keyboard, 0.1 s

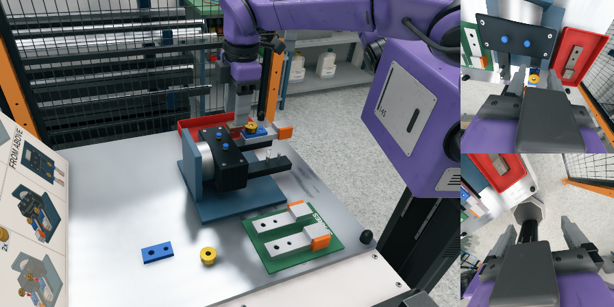R 154 268 839, 0 100 0, -4 0 100, 94. L 29 349 597, -1 100 0, -36 -1 93, 46. Base. Camera 502, 3 61 79, 100 -5 0

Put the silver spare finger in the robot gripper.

L> d9 s23
